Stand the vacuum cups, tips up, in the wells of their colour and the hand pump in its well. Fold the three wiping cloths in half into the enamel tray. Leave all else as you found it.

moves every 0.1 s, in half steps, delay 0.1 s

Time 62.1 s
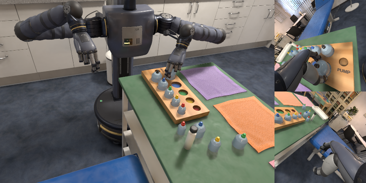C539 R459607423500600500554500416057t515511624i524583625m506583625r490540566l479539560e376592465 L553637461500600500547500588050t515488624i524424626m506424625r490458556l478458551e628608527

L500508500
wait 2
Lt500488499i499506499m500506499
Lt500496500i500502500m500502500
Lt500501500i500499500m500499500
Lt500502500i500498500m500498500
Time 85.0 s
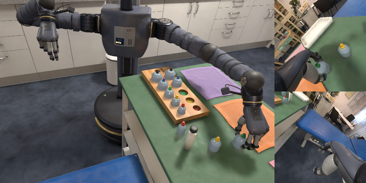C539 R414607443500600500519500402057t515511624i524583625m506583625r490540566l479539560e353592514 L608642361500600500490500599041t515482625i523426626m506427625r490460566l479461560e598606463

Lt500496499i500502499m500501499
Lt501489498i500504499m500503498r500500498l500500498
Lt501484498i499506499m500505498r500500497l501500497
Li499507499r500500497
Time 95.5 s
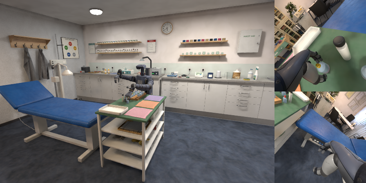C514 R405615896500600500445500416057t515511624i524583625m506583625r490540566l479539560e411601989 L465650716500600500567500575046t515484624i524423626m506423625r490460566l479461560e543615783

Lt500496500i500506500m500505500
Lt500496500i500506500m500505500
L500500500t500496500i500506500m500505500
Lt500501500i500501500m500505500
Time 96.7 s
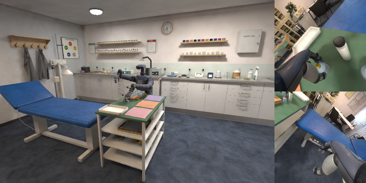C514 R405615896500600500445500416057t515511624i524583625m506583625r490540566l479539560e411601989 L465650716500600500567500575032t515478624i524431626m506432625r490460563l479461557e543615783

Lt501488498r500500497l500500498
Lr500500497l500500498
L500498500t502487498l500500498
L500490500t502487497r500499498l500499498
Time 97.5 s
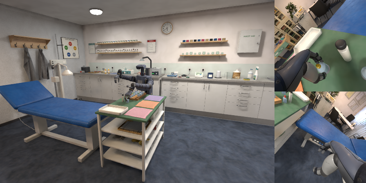C514 R405615896500600500445500416057t515511624i524583625m506583625r490540566l479539560e411601989 L465645715500600500567500575031t515478624i524432626m506433625r491459557l479459552e542613783

L509440511t501486497m500506498r500499499l500499499
L522456529500506500500t501485497i499509498r500498499
L538478547500514500500
L547492557500516500500e587510495
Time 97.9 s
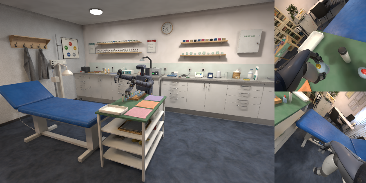C514 R405615896500600500445500416057t515511624i524583625m506583625r490540566l479539560e411601989 L467634719500600500568500573031t515478624i524432626m506433625r490458556l478458551e545609782

L549498559502514500500
L548502563502516500500
L546502563502516500500
L546502563502516498500
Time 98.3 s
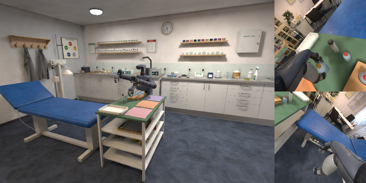C514 R405615896500600500445500416057t515511624i524583625m506583625r490540566l479539560e411601989 L477633732500600499576501565031t515478624i525432626m507433625r490457556l478458551e563611782

L546500563502516500500
L542502564502518500500
L540500566500520500500
L536500567500524500500
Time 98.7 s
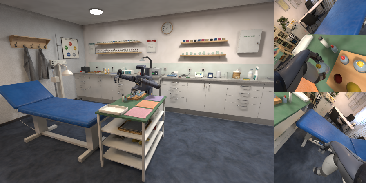C514 R405615896500600500445500416057t515511624i524583625m506583625r490540566l479539560e411601989 L487633745500600500583501555031t515478624i525432626m507433625r490457556l478458551e578613784

L533500569502524500500
L532504567502524498500
L527508558502522498500
L517522539502514500500t502485497i498509498
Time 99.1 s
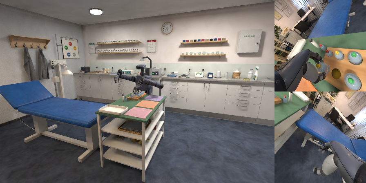C514 R405615896500600500445500416057t515511624i524583625m506583625r490540566l479539560e411601989 L495633760500600499592500539031t515478624i525432626m507433625r490457556l478458551e590613788

L508534519502506500500
L503534506
L500524500
L500512500
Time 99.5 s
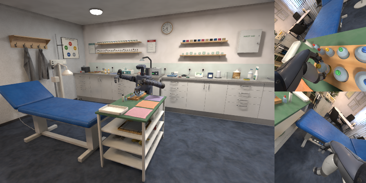C514 R405615896500600500445500416057t515511624i524583625m506583625r490540566l479539560e411601989 L497639766500600500594500533031t515478624i524432626m507433625r490457556l478458551e595613791

hold
hold
L498506498
L496514497
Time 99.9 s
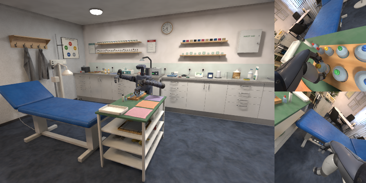C514 R405615896500600500445500416057t515511624i524583625m506583625r490540566l479539560e411601989 L497641766500600500594500533031t515478624i524432626m507433625r490457556l478458551e595613791

L498518498
L500518500
L500516500
L500514500
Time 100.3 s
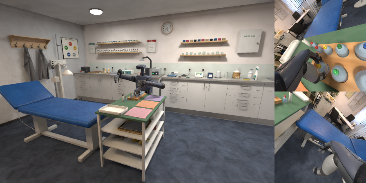C514 R405615896500600500445500416057t515511624i524583625m506583625r490540566l479539560e411601989 L497645765500600500594500533031t515478624i524432626m507433625r490457556l478458551e596614791

L500508500
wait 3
Lt502488498i499507499m500504499
Lt501496500i500502500m500501500
Lt500501500i500499500m500499500
Lt500502500i500498500m500498500
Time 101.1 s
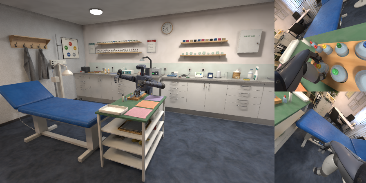C514 R405615896500600500445500416057t515511624i524583625m506583625r490540566l479539560e411601989 L497646765500600500594500533033t516479625i524431626m507432625r490457556l478458551e596614791

Lt500503500i500497500m500497500
Lt500504500i500496500m500496500
Lt500507500i500491500m500490500r500502504l500502504
Lt500504500r500501503l500501503
Li499495499r500502507l501502506
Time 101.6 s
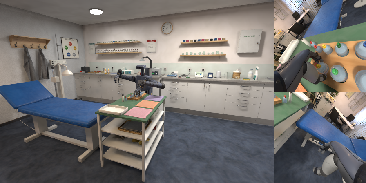C514 R405615896500600500445500416057t515511624i524583625m506583625r490540566l479539560e411601989 L497646765500600500594500533043t515484625i524425626m507426625r490458557l478459551e596614791

Ll500501503
Lr500500504l500500503
Lr500500502l500500502
Lr500500502
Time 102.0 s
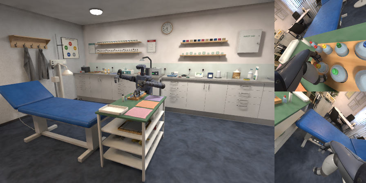C514 R405615896500600500445500416057t515511624i524583625m506583625r490540566l479539560e411601989 L497646765500600500594500533051t515486625i523420625m507421625r490459564l478460557e596614791

hold
Lr500500501l501500501
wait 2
L500490500
L500476500
L500460500
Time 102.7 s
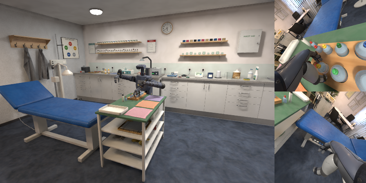C514 R405615896500600500445500416057t515511624i524583625m506583625r490540566l479539560e411601989 L497645765500600500594500533051t515486625i523420625m507421625r490459566l479460559e596614791

L498448500e491488493
L494442497
L485446494
L460468483
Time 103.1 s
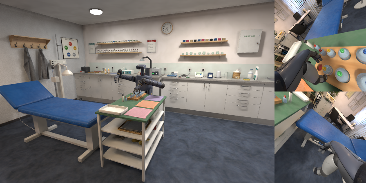C514 R405615896500600500445500416057t515511624i524583625m506583625r490540566l479539560e411601989 L497635765500600500594500533051t515486625i523420625m507421625r490459566l479460559e593612790

L437492472500498500500t500499500m500501500
L427506468i500501500
L427510468498498500500
L427508468e428496482
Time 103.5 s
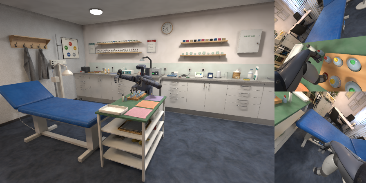C514 R405615896500600500445500416057t515511624i524583625m506583625r490540566l479539560e411601989 L484631760500600501594500534050t515486625i523420625m507421625r490459566l479460559e579613784

L427508468500498502500t500499500
L427506468500498502500
L429508469498498500500
L435512471498498500500
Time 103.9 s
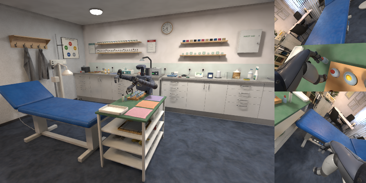C514 R405615896500600500445500416057t515511624i524583625m506583625r490540566l479539560e410601989 L468633753500600501594500535049t515485625i523421625m507422625r490459566l479460559e563613781

L445520477
L466534485
L485546492
L496550497
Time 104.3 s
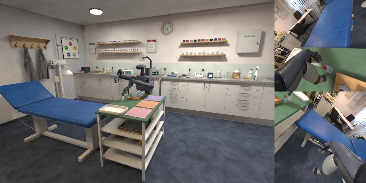C514 R405615896500600500445500416057t515511624i524583625m506583625r490540566l479539560e410601989 L456638748500600500593499536049t515485625i523421625m507422625r490459566l479460559e550614782

L500548500
L502540500
L502528500
L500514500
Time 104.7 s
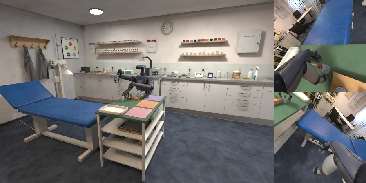C514 R405615896500600500445500416057t515511624i524583625m506583625r490540566l479539560e410601989 L456648747500600500593500536049t515485625i523421625m507422625r490459566l479460559e551618782

L500504500500498500500
hold
Lt500496500i500504500m500504500
Lt500495500i500505500m500505500
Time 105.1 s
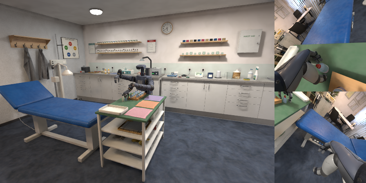C514 R405615896500600500445500416057t515511624i524583625m506583625r490540566l479539560e410601989 L456650747500600500593500537049t515485625i523421625m507422625r490459566l479460559e552619782

Lt499495500i500505500m500505500
Lt499495500i500504500m500505500
Lt500495500i500504500m500505500
Lt500495500i500504500m500505500
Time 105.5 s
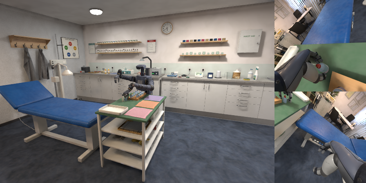C514 R405615896500600500445500416057t515511624i524583625m506583625r490540566l479539560e410601989 L456650747500600500593500537037t515479625i523427625m507428625r490459566l479460559e552619782

Lt500495500i500504500m500505500
Lt500494500i500504500m500505500
Lt500499499i500504500m500501499
Lt500496499i500501500m500502499
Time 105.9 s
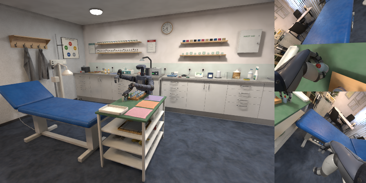C514 R405615896500600500445500416057t515511624i524583625m506583625r490540566l479539560e410601989 L456650747500600500593500537028t515475625i523431625m507433626r490459566l479460559e552619782

Lt501490497i500502499m500504498r500500499l500500499
Lt501484496i499504498m499507498r500500497l500500497
Lt501484496i499507498m499508498
Lr500500497l501500498
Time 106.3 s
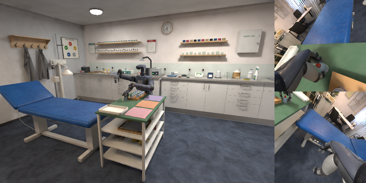C514 R405615896500600500445500416057t515511624i524583625m506583625r490540566l479539560e410601989 L456650747500600500593500537026t515473624i524432625m506433625r490459564l479460558e552619782

Lr500500497l501499498
Ll501499498
Lr500500497l500500498
L500498500l500500498
L500488500r500499497l500500498
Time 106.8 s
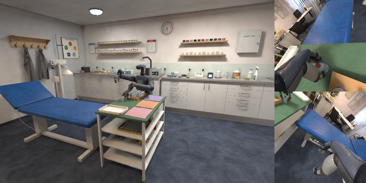C514 R405615896500600500445500416057t515511624i524583625m506583625r490540566l479539560e410601989 L456650747500600500593500537025t515473624i524432625m506434626r490459560l479460554e552619782

L500476500
L500464500
L502452500r499499498l500499499e494472497
L510442501
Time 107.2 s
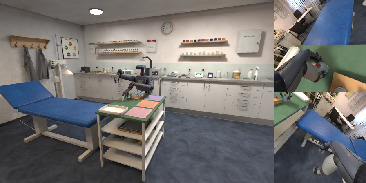C514 R405615896500600500445500416057t515511624i524583625m506583625r490540566l479539560e410601989 L456645747500600500593500537025t515473624i524432625m506434626r490459558l479460552e551618782

L520442499
L545462498500502500500
L567484497
L577496498500502500500
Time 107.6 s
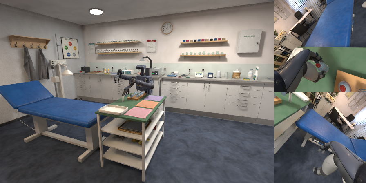C514 R405615896500600500445500416057t515511624i524583625m506583625r490540566l479539560e410601989 L461634747500600500593500536025t515473624i524432625m506434626r490458556l478459551e554613781

L576498502
L575498510502502500500
L574502520502504500500
L569500525
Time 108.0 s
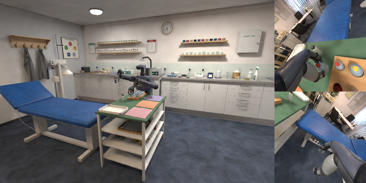C514 R405615896500600500445500416057t515511624i524583625m506583625r490540566l479539560e410601989 L478634748500600500594500535025t515473624i524432625m506434626r490458556l478459551e570614782

L563504526500502498500e566492519
L544518520t500486497m500508497r500499500
L522530513
L509532505
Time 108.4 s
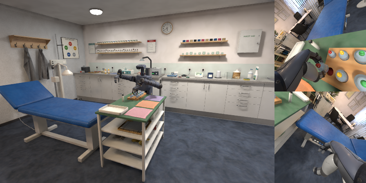C514 R405615896500600500445500416057t515511624i524583625m506583625r490540566l479539560e411601989 L491635753500600500594500534025t515473624i524432625m506434626r490458556l478459551e585613786

L502524500
L500512500
hold
hold
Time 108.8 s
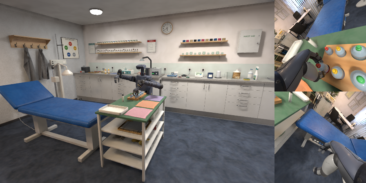C514 R405615896500600500445500416057t515511624i524583625m506583625r490540566l479539560e411601989 L492641754500600500594500533025t515473625i523432625m506434625r490457556l478459551e587614787

L500506498
L498512498
L498516498
L500518500
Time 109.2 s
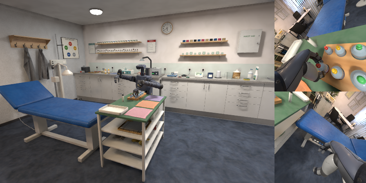C514 R405615896500600500445500416057t515511624i524583625m506583625r490540566l479539560e411601989 L492643753500600500594500533025t515473625i523432625m506434625r490457556l478459551e587615787

L500516500
L500514500
hold
L500502500
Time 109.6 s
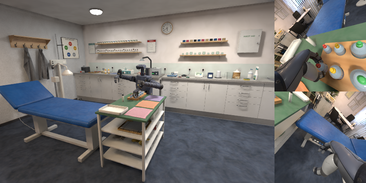C514 R405615896500600500445500416057t515511624i524583625m506583625r490540566l479539560e411601989 L492646753500600500594500534025t515473625i523432625m506434625r490457556l478459551e588615787

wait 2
Lt500493498i500503499m500504498
Lt500499500i500500501m500501500
Lt500501500i500498500m500498500
Lt500502500i500497500m500497500
Lt500503500i500496500m500496500
Lt500509500i500492500m500492500r500501502l500501502
Lt500507500i500495500r500501504l500501504
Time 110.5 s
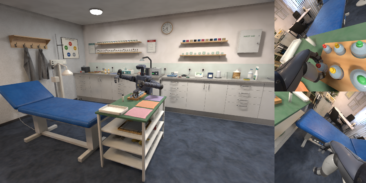C514 R405615896500600500445500416057t515511624i524583625m506583625r490540566l479539560e411601989 L492646753500600500594500534031t515476625i524429625m506431625r490457556l478459551e588616787

Lr500501503l500501503
Lr500501506l501501505
hold
Lr500501505l501501504
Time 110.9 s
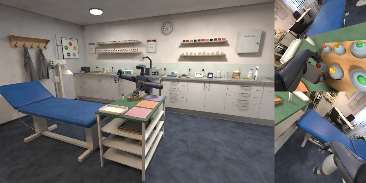C514 R405615896500600500445500416057t515511624i524583625m506583625r490540566l479539560e411601989 L492646753500600500594500533044t514483625i524424625m506424625r490459561l478460555e588616787

Lr500500502l500500502
Ll500500501
Lr500500501
hold
L500494502
L500484502
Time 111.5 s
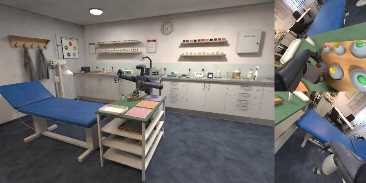C514 R405615896500600500445500416057t515511624i524583625m506583625r490540566l479539560e411601989 L492646753500600500594500533044t515483625i524424625m506424625r490460566l479461559e588616787

L500470500
L502458500
L500448500
L500440500
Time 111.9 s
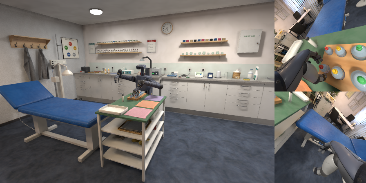C514 R405615896500600500445500416057t515511624i524583625m506583625r490540566l479539560e411601989 L492640753500600500594500533044t515483625i524424625m506424625r490460566l479461559e587614787

L498438500
L494440497
L479452491500498500500
L456474480500490500500
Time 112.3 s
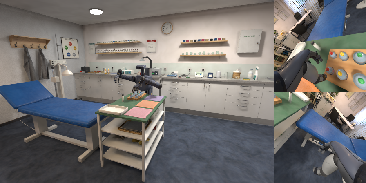C514 R405615896500600500445500416057t515511624i524583625m506583625r490540566l479539560e411601989 L492627753500600500594500534044t515483625i524424625m506424625r490460566l479461559e582612785

Re500500500 L439490472500486500500e437488486
L431500469500486500500e433488487
L431500469498486500500
L431502471498486500500
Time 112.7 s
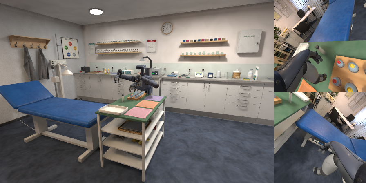C514 R405615896500600500445500416057t515511624i524583625m506583625r490540566l479539560e411601989 L480623748500600501591500542044t515483625i524424625m506424625r490460566l479461559e569609782

L431502471500484502500
L431500469500484502500
L431500469498486500500
L431502469498486500500
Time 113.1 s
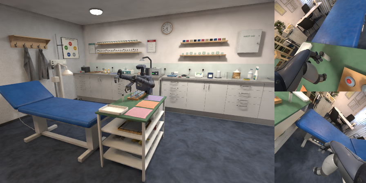C514 R405615896500600500445500416057t515511624i524583625m506583625r490540566l479539560e411601989 L464623741500600501586500552044t515483625i524424625m506424625r490460566l479461559e552608781

L435504471498486500500t500499500
L441510474498486500500
L456522480498490502500
L477536489
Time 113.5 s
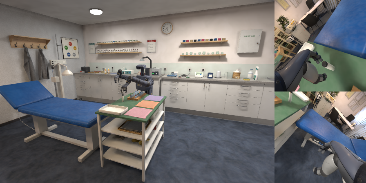C514 R405615896500600500445500416057t515511624i524583625m506583625r490540566l479539560e411601989 L450625735501600500580499561044t515482625i524424625m506424625r490460566l479461559e534604784

L495546495e506520497
L500548498e513516494
L500540500e511516495
L500530502e508518497
